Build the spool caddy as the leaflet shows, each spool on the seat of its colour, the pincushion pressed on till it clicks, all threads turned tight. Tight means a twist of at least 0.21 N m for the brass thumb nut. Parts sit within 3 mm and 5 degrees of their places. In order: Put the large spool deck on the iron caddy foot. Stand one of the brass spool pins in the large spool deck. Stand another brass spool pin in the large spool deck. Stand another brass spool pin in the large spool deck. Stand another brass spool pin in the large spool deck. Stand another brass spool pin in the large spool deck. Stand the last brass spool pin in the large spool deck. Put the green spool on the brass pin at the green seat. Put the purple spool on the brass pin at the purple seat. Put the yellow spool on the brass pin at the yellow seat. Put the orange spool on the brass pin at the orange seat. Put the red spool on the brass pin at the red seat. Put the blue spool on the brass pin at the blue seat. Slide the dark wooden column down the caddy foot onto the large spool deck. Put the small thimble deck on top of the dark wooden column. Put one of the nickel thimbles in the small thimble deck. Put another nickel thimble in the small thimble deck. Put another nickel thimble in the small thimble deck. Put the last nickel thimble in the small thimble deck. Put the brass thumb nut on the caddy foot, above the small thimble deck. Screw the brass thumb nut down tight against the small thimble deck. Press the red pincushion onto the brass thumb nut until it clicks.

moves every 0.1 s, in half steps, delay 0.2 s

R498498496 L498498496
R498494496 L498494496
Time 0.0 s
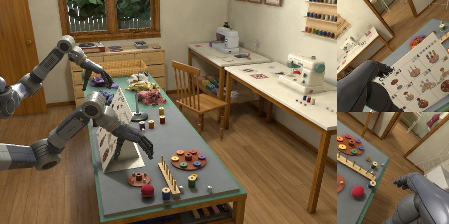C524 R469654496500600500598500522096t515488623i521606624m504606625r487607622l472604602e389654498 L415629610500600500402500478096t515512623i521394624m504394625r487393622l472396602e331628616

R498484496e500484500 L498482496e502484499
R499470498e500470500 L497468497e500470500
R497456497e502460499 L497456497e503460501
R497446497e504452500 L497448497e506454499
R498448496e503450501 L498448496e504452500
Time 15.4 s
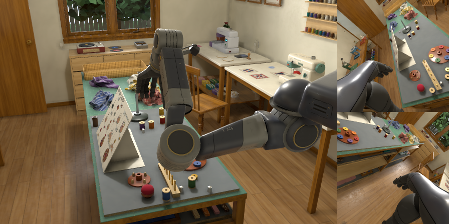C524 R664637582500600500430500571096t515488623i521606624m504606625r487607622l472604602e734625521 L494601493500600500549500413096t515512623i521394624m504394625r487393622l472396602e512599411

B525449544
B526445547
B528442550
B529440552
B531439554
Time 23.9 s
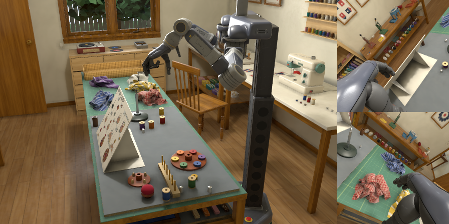C524 R502637799500600500402500479096t515488623i521606624m504606625r487607622l472604602e591625825 L490615605501600508599500486075t515499624i524411626m506407625r490460567l479461560e572614579

L543604469516518497500t500494500i500499500e551580530
L541604470515516495500t500490500i500504500r500500499l500500499e544570533
L541604468515516495500t500499500m500502500l500501500e537560534
L542604468515516495500t500497500i500504500m500504500l500501500e530550532
L543604469515516493500t500494499i500503499m500505499l501500500e525542530
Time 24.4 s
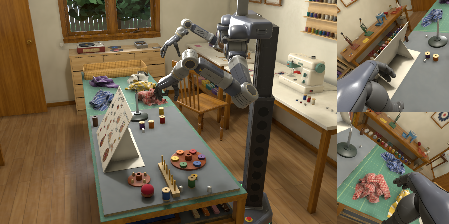C524 R502637799500600500402500479096t515488623i521606624m504606625r487607622l472604602e591625825 L501645596507597523596500471049t515484624i524420626m506419625r490460566l479461559e586635588

L541604470515516493500t501479497i499509499m500510498r500500498l500499498e515532524
L541604468515518493500t500497500i500503500m500502500r499500500l500499500e506524519
L541604468515518493500t500506501i500499501m500498501r500500501e500516513
L539604469513516494500e492508506
L540604471512516492500i500497500e483502501
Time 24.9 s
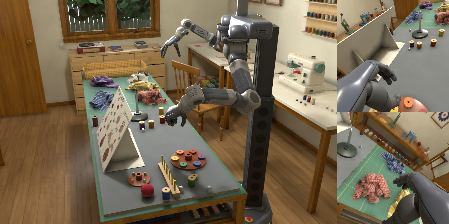C524 R502637799500600500402500479096t515488623i521606624m504606625r487607622l472604602e591625825 L513674588517592535590500456037t515477624i523425625m506425625r490460565l479461559e590644594

L536592473512516492500t500502500e473494495
L529574478508512494500
L519550485505508496500
L511522495
hold
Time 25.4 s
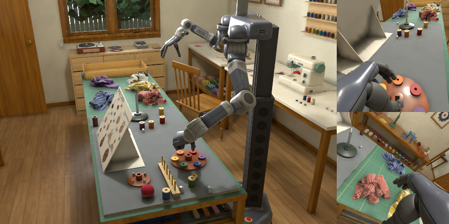C524 R502637799500600500402500479096t515488623i521606624m504606625r487607622l472604602e591625825 L521697582528586542583500445046t515484625i524422626m506423625r490460566l479461559e583643593

hold
hold
hold
L500518500
L502534499
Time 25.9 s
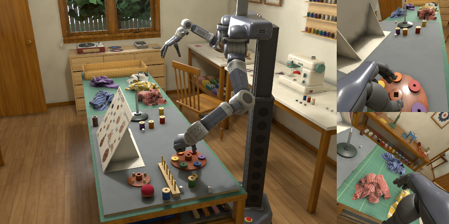C524 R502637799500600500402500479096t515488623i521606624m504606625r487607622l472604602e591625825 L522697582528587542583500445046t515484624i524422626m506423625r490460566l479461559e583643593

L502540499
L502536499
L502520499
hold
hold
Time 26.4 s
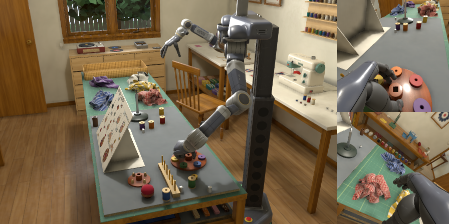C524 R502637799500600500402500479096t515488623i521606624m504606625r487607622l472604602e591625825 L522706582528586542583500445046t515484624i524422626m506423625r490460566l479461559e580644594

L503500501
Lt500495500i500504500m500504500
Li500505500m500505500
Lt500495500i500505500m500505500
Lt500495500i500505500m500505500
Lt500496500i500505500m500505500
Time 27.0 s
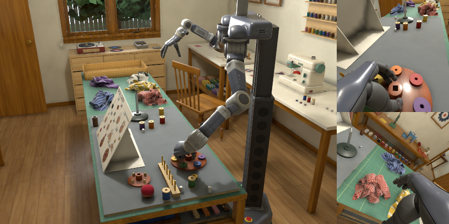C524 R502637799500600500402500479096t515488623i521606624m504606625r487607622l472604602e591625825 L522706582528587542583500445037t515479625i523427626m506427625r490460566l479461559e580644594

Lt500496500i500505500m500505500
Lt500501500i500506500m501505500
Li500503500m501502500
Lt500491498i500503499m500503499r500500499
Lt501482496i499505498m499505497r500500497l500500497
L502494504t502476493i499508497m499508496l501500497
L492472517t502479494i499509497r500500497
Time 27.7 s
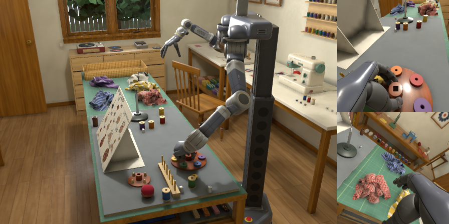C524 R502637799500600500402500479096t515488623i521606624m504606625r487607622l472604602e591625825 L522706582528587541583500445029t515477625i524433626m506433626r490460566l479461559e580644594

L480450538i499511497m500510496r500500497l501499498
L465440567t502481495l500500498e519514513
L451442590500502500500m500510497r500500497l500500498e509516516
L445444602r500500497l500500498e497518517
L443446605e486518517
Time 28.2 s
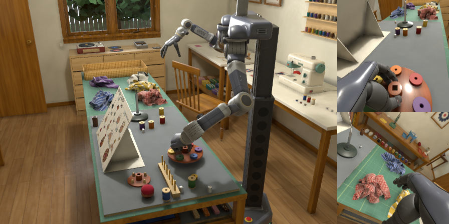C524 R502637799500600500402500479096t515488623i521606624m504606625r487607622l472604602e591625825 L515696592528587541583500444027t515475624i524433625m506433625r490460561l479460555e584648597

L443448605503502501500r500499497l500499498e477512513
L444450603e468506508
L442450604e460502505
L443452605500502500500r499499499l500499498e452496505
L443452605e444492503
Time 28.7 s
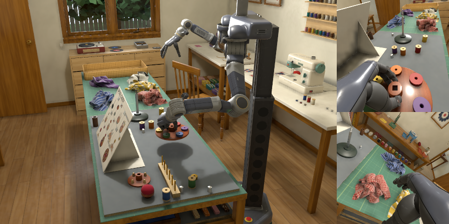C524 R502637799500600500402500479096t515488623i521606624m504606625r487607622l472604602e591625825 L499682621529587541582500443027t515475624i524433625m506433625r491459558l479459552e577650600

L443452605e437488502
L442454604501502502500r500499499e432484505
L443456601e427478509
L451462590e431478512
L462468575e440480514
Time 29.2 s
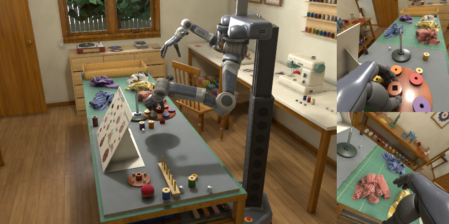C524 R502637800500600500402500479096t515488623i521606624m504606625r487607622l472604602e591625825 L483670650530587540581499441027t515475624i524433625m506433625r490458556l478458551e559646602

L471476553e456484514
L480484533501500502500e469488510
L486488526
L487488524
L491492515
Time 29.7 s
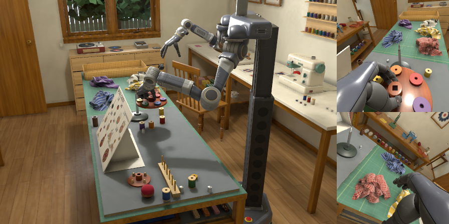C524 R502638800500600500402500479096t515488623i521606624m504606625r487607622l472604602e591625825 L474663667530587540580500441027t515475624i524433625m506433625r490458556l478458551e547642605

Lt503480494r500499500
hold
hold
hold
L504498498
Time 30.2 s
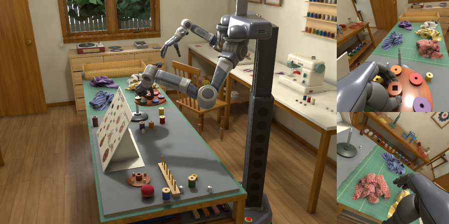C524 R502638800500600500402500479096t515488623i521606624m504606625r487607622l472604602e591625825 L472662670529587540581500441027t516475624i524433625m506433625r490457556l478458551e546641605

L505496498
hold
hold
hold
L487482526500502500500
L470466555
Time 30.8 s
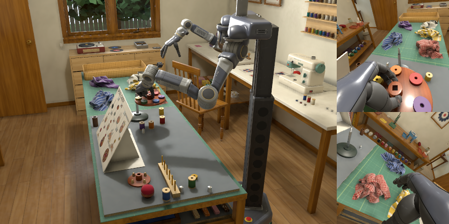C524 R502638800500600500402500479096t515488623i521606624m504606625r487607622l472604602e591625825 L472662670529587540581500441027t516475624i524433625m506433625r490457556l478458551e546642605

L456464582499502503500
L446468597497502503500e422456546
L443476605e422452560
L442482604499502503500e429456572
L447492592500502504500e442466575
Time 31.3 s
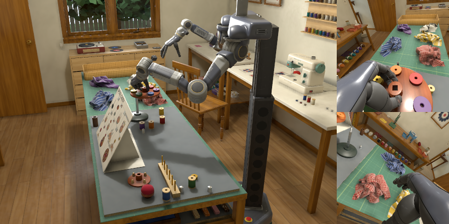C524 R502638800500600500402500479096t515488623i521606624m504606625r487607622l472604602e591625825 L461655689530588538579500439027t516475624i524433625m506433625r490457556l478458551e528632616

L458502576e456474568
L474512549
L489516520499500503500
L499518503
L501516497
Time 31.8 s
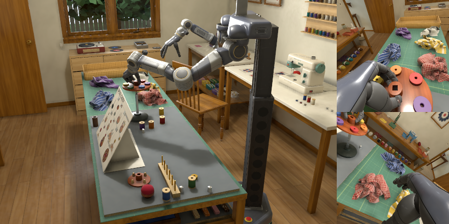C524 R502638800500600500402500479096t515488623i521606624m504606625r487607622l472604602e591625825 L449656710529588537578500438027t516475624i524433625m506433625r490457556l478458551e518626631

L501518497
L501522497
L504528498
L504528498
L503524497
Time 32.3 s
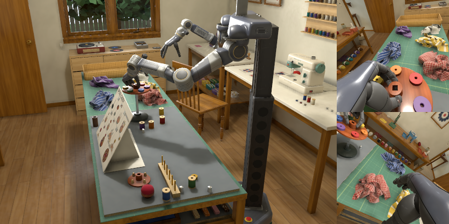C524 R502638800500600500402500479096t515488623i521606624m504606625r487607622l472604602e591625825 L449662710529589537578501438027t516475624i524433625m506433625r490457556l478458551e519629632

L503520497
L503514497500496500500
L503510497500492500500
L504506498501484502500
L505502498501480502500
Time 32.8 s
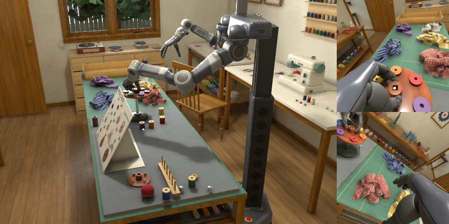C524 R502638800500600500402500479096t515488623i521606624m504606625r487607622l472604602e591625825 L449668710528589537579500439027t516475624i524433625m506433625r490457556l478458551e521632632

L505500498500486500500
hold
Lt505481495m500511495
hold
L502504499
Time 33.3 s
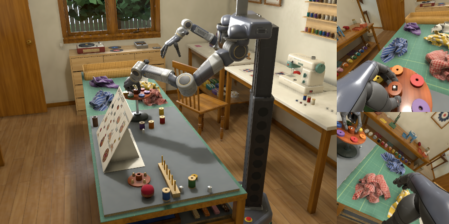C524 R502638800500600500402500479096t515488623i521606624m504606625r487607622l472604602e591625825 L449669710523589540585501448027t514475624i524433625m506432625r490457556l478458551e522634630

L502526499500504500500e499502507
L503550501500508500500e500510515
L503566501500510500500e502516523
L503566501500512500500e501514526
L503562501501512502500e500512529
L503560501501510502500
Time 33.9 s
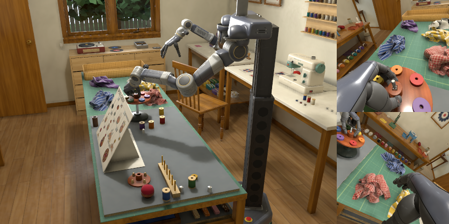C524 R502638800500600500402500479096t515488623i521606624m504606625r487607622l472604602e591625825 L449680709526589538582500442027t516475624i524433625m507433625r490457556l478458551e523636634

L503558501500510500500
L503552501500510500500
L502538499
L504522498
L504508498
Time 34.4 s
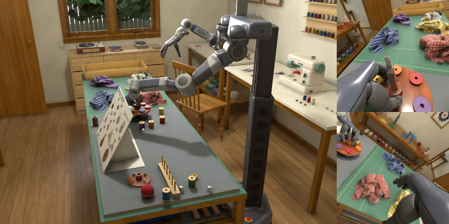C524 R502638800500600500402500479096t515488623i521606624m504606625r487607622l472604602e591625825 L449696710530588536576500435027t516475624i524433625m507433624r490457556l478458551e522638643

L504500498
Li498510497m499509497
hold
Lt502485496i498508498m500507498
Lt501495499i500503499m500502499
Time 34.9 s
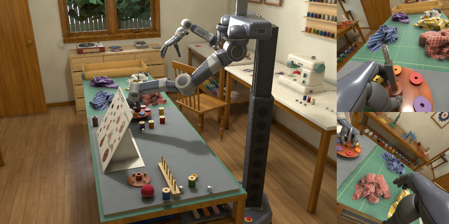C524 R502638800500600500402500479096t515488623i521606624m504606625r487607622l472604602e591625825 L449698710530589536576501435027t516475624i524433625m506433625r490457556l478458551e522638643

Lt500501500i501499500m501499500
Lt500502500i501498500m500498500
Lt500503500i500497500m500497500
L504496498t500504500i500496500m500496500
L504492498t500507500i500492500m500492500r500502503l500501504
